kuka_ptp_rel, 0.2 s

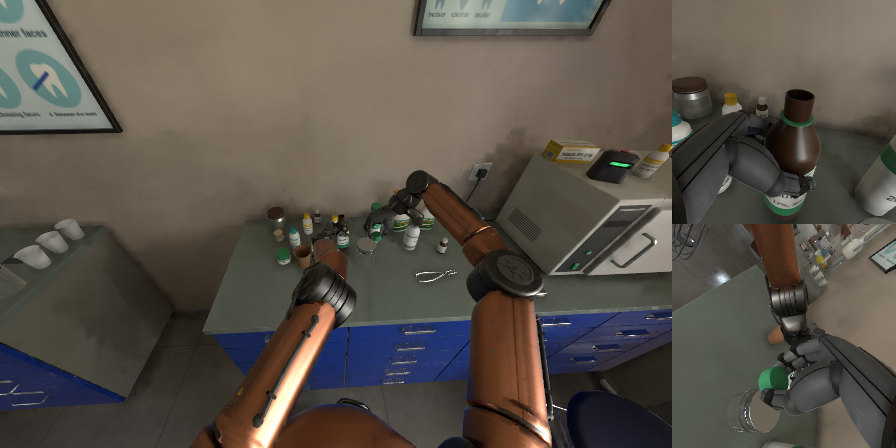R joints 33 70 76 55 -52 80 -62, 602 -169 215, 0 0 -100, 17 98 0, 23, tips 13 20 105, 20 55 105, 5 55 105, -8 36 46. L joints -37 92 -59 58 147 18 -39, 751 -66 109, 45 -68 -58, -83 -56 0, 50, tips 13 -6 105, 17 -67 105, 3 -69 105, -11 -67 102. Torso joints 201. Camera 66 -5 721, 76 -4 -64, -6 -100 0

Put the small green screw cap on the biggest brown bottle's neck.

R: PTP_REL {A1 0.04, A2 -0.02, A3 0.01, A4 0.09, A5 0.00, A6 -0.03, A7 0.03}
R: GRIP(8.0)
L: PTP_REL {A1 -1.70, A2 -2.19, A3 -0.91, A4 8.60, A5 -0.54, A6 11.90, A7 -4.34}
L: GRIP(35.0)
